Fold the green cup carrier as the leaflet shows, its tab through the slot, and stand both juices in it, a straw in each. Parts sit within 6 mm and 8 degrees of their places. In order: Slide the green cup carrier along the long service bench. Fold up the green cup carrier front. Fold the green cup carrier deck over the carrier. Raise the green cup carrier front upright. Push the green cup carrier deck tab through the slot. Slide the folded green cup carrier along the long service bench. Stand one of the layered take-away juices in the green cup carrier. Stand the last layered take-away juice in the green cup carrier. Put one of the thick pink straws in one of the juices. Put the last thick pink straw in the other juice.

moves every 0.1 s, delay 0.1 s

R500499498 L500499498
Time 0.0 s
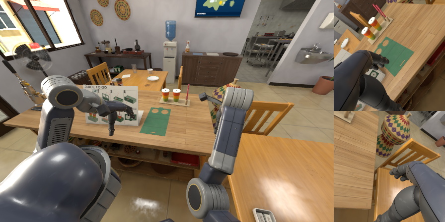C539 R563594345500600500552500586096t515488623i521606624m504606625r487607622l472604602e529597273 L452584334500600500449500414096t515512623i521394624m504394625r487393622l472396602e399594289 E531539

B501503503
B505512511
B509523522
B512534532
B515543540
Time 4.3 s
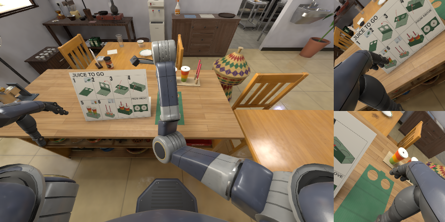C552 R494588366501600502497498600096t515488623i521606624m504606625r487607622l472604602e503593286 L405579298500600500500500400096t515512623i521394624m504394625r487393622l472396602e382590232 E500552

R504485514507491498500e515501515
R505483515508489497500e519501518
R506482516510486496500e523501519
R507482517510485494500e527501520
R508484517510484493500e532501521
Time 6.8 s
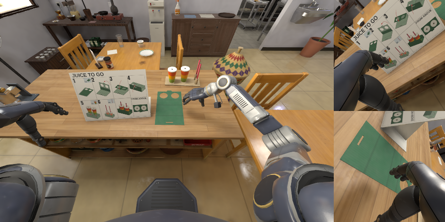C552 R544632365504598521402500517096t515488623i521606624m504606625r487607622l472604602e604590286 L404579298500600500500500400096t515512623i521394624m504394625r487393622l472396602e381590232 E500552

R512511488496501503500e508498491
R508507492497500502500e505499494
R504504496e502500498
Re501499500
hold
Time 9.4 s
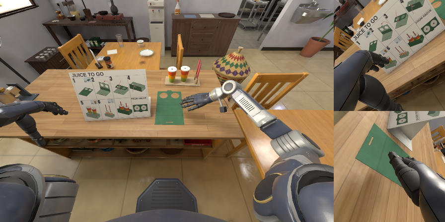C552 R548635362500599516402498518028t556603576i526638603m505653602r482645597l460619590e607590283 L404579298500600500500500400096t515512623i522395624m505394625r487414622l472406607e381590232 E500552

Lr503546448l507557463
Ll504531455
Ri501504495 Ll500507469
Ll500500490
Lr500500496l501500495
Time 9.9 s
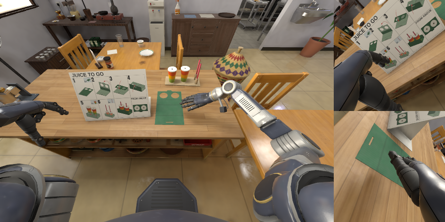C552 R548635362500599516402498518028t556604575i526640601m505653602r482645597l460619590e607590283 L404579298500600500500500400096t515512623i523394624m506394625r490460570l478462562e381590232 E500552

Ll501499497
L500502499499500499500r500500498l501500498
L500504498499499499500r500500499l500500499
L500507498498498498500
L501509498497498497500
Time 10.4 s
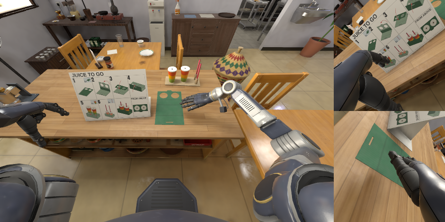C552 R548635362500599516402498518028t556604575i527640601m505653602r482645597l460619590e607590283 L404581298502600498501498400096t515512623i523394624m506394625r490460566l479461559e382591231 E500552

L501512497496497496500
L501515497495496495500l500500501e505506493
L501517497495496495500e506506491
L502519496494496494500e506508492
L503522495493496493500e507510493
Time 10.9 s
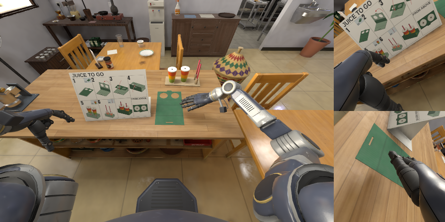C552 R548635362500599516402498518028t556604575i527640601m505653602r482645597l460619590e607590283 L405590296512599488507487401096t515512623i523394624m506394625r490460566l479461560e385595228 E500552

L504525494492495493500e509511492
L506526494492494493500e510511492
L508528493491494492500e511512492
L511530492491495491500e513513492
L513531492490495491500e514514492
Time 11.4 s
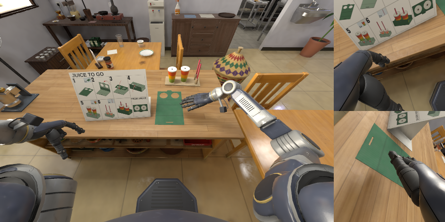C552 R548635362500599516402498518028t556604575i527640601m505653602r482645597l460619590e607590283 L410606292529592474514469406096t515512623i523394624m506394625r490460566l479461560e391602223 E500552

L516531492490495490500e515513493
L520532491490495490500e517514493
L523532490489495490500e517515493
L527531490489496490500e518514495
L530530491489496490500e520514495
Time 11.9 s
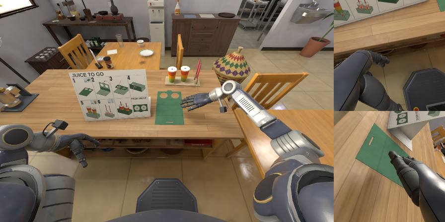C552 R548635362500599516402498518028t556604575i527640601m505653602r482645597l460619590e607590283 L422623287549577460514447416096t515512623i523394624m506394625r490460566l479461560e401610219 E500552

L534529491489497490500e521514497
L538527491489498490500e521515498
L541524492490498490500e522515500
L544521493490499490500e524515501
L546518493491501490500e524514504
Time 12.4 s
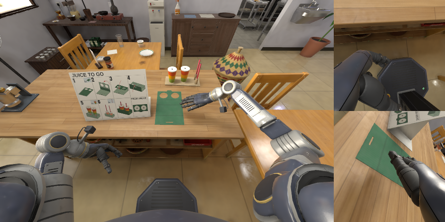C552 R548635362500599516402498518028t556604575i527640601m505653602r482645597l460619590e607590283 L445637282565556448505429430096t515512623i523394624m506394625r490460566l479461560e414618218 E500552

L548515494492502491500e525514505
L551511496492502492500e525513508
L552506497493503493500e525512510
L552502498495503493500e526512512
L552498500497504494500e526512514
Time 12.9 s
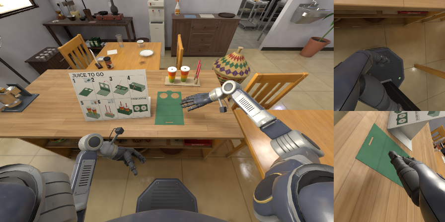C552 R548635362500599516402497518028t556604575i527640601m505653602r482645597l460619590e607590283 L473642280569537438489420441096t515512623i523394624m506394625r490460566l479461560e428625222 E500552

L551495501498505495500e525511517
L549492501499505495500e524509518
L547489502500506497500e524508520
L545486502502506498500e522506523
L543485503504506499500e520505524
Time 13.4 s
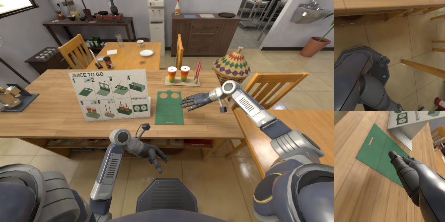C552 R548635362500599516402497518028t556604575i527640601m505653602r482645597l460619590e606590283 L501637281564531430477421444096t515512623i523394624m506394625r490460566l479461560e441630232 E500552

L540484503505506500500
L537484504506505501500
L533484504507505502500e515501528
L529484504509504503500e512499531
L525486506510503504500e510498531
